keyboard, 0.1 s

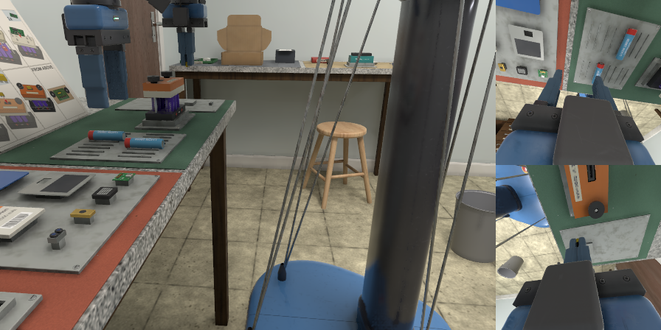R -144 72 917, 0 100 1, -100 0 9, 4. L -209 95 559, 0 100 0, 9 0 100, 58. Base. Camera 1001, 0 35 94, 100 0 0

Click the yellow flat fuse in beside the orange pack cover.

R> a9 r2 s20 x4
